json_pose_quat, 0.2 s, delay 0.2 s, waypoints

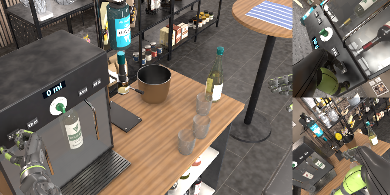R 363 -74 1407, -3 91 -41, 99 -2 -11, 96, tips 15 -12 123, 21 106 124, 4 106 125, -13 107 122, -28 104 102. L 338 659 1305, 50 87 -1, -87 50 0, 19, tips 15 -23 125, 15 -71 125, 6 -43 74, -10 -41 66, -21 -39 60. Camera -252 332 1944, 76 -5 -65, -7 -100 0
{"right": {"position": [0.363, -0.074, 1.407], "rotation": [0.412, -0.620, -0.566, -0.354], "gripper": 0.096, "thumb": [0.015, -0.012, 0.123], "index": [0.021, 0.106, 0.124], "middle": [0.004, 0.106, 0.125], "ring": [-0.013, 0.107, 0.122], "little": [-0.028, 0.104, 0.102]}, "left": {"position": [0.338, 0.659, 1.305], "rotation": [0.611, -0.353, 0.615, 0.353], "gripper": 0.019, "thumb": [0.015, -0.023, 0.125], "index": [0.015, -0.071, 0.125], "middle": [0.006, -0.043, 0.074], "ring": [-0.010, -0.041, 0.066], "little": [-0.021, -0.039, 0.060]}}

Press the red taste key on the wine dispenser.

{"right": {"position": [0.363, -0.075, 1.407]}, "left": {"position": [0.342, 0.662, 1.305], "rotation": [0.613, -0.347, 0.617, 0.351], "index": [0.015, -0.070, 0.125], "little": [-0.022, -0.039, 0.060]}}
